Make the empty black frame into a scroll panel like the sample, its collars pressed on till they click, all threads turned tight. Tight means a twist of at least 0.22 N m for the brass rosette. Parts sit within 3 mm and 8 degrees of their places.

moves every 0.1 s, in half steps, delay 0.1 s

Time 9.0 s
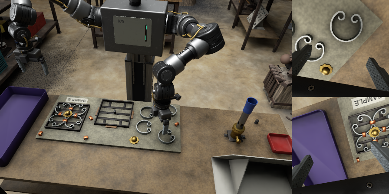C543 R365668471500600500599500485110e354575529 L522702418500600500532500405104e567605451

hold
hold
hold
hold
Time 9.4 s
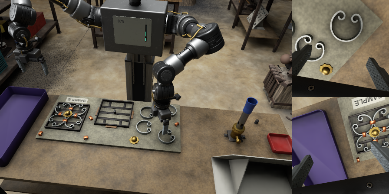C543 R365668470500600500599500485110e354575529 L522702418500600500531500405104e567605451

hold
R500498500
R502494499497498499500
R501486497495496496500
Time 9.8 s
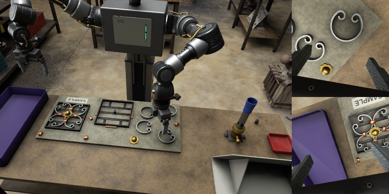C543 R365668471500600500599500485110e354575529 L522702418500600500531500405104e567605451

R503478496492492493500
R502470495489490492500
R502464495484488490500
R500458496481486490500
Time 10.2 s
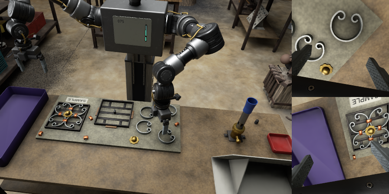C543 R365664470504600495599496489110e353575533 L522702418500600500531500405104e567605451

R495454498480482488500
R487452500477482487500
R476454501475482486500
R465460507473484487500
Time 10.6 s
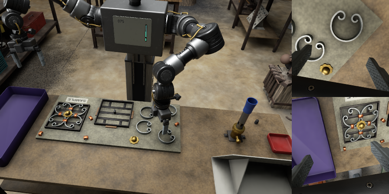C543 R364655469513598483599487501110e348576544 L522702418500600500531500405104e567605451

R451472514473484487500
R440490520474486489500
R431510522474488489500e458572571
R426530523474490489500e460584566
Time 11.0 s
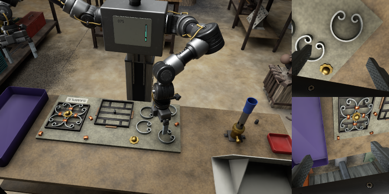C543 R357650471522592469597481514110e340586558 L522702418500600500531500405104e567605451

R431550522476488488500e461596556
R440570520477486487500e464608543
R456588511477482487500e467618528
R478600498476476488500e472628510
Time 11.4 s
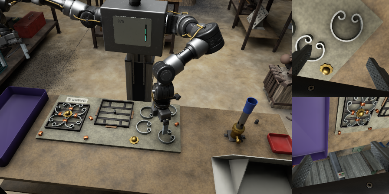C543 R342658476534582455593476527110e332604570 L522702418500600500531500405104e567605451

R502608483474472489500e481628490
R525612467473466491500
R549610452471462492500e492622450
R574606439472458494500e502614429
